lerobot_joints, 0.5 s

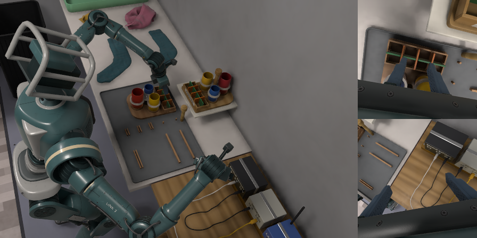R joints 63 61 -27 91 -92 101 -20, 506 -365 279, 35 36 -86, 70 -71 -1, 110. L joints 107 40 -119 93 -91 61 54, 553 216 100, 27 0 -96, 1 -100 0, 42. Torso joints 337. Base. Camera 29 -872 1369, 32 54 -78, 92 -38 11
{"right_j1.pos": 63.1, "right_j2.pos": 60.6, "right_j3.pos": -26.5, "right_j4.pos": 91.4, "right_j5.pos": -91.8, "right_j6.pos": 101.1, "right_j7.pos": -20.3, "right_grip.pos": 100, "left_j1.pos": 106.6, "left_j2.pos": 39.8, "left_j3.pos": -119.5, "left_j4.pos": 93.4, "left_j5.pos": -91.3, "left_j6.pos": 61.3, "left_j7.pos": 54.1, "left_grip.pos": 39, "t1.pos": 336.6, "forward.pos": 0.0, "left.pos": 0.0, "turn_left.pos": 0.0}

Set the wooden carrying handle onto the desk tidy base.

{"right_j1.pos": 63.0, "right_j2.pos": 60.6, "right_j3.pos": -26.5, "right_j4.pos": 91.4, "right_j5.pos": -91.8, "right_j6.pos": 101.0, "right_j7.pos": -20.3, "right_grip.pos": 100, "left_j1.pos": 102.7, "left_j2.pos": 15.1, "left_j3.pos": -112.0, "left_j4.pos": 63.0, "left_j5.pos": -73.1, "left_j6.pos": 77.0, "left_j7.pos": 48.8, "left_grip.pos": 49, "t1.pos": 337.2, "forward.pos": -0.1, "left.pos": 0.0, "turn_left.pos": 0.0}
